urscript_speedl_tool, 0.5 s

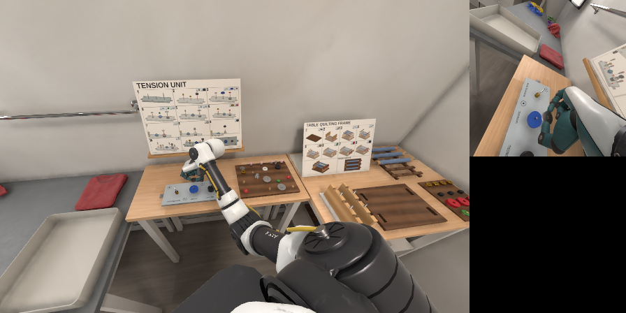R -184 579 466, 0 100 0, -99 0 16, 12, tips 17 28 107, 18 64 108, 6 45 64, -10 41 57, -22 41 52. Base. Head -37 41. Camera 1483, 1 67 74, 100 -1 0

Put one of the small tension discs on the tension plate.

speedl(in_tool([0.036, 0.172, 0.057, 0.01, 0.01, -0.25]), a=5)
rq_move(234)
set_thumb([0.000, 0.000, 0.000])
set_index([0.000, 0.000, 0.000])
set_middle([0.000, 0.000, 0.000])
set_ring([0.000, 0.000, 0.000])
set_little([0.000, 0.000, 0.000])
set_base([0.000, 0.000, 0.000])
set_head([0.00, 0.00])
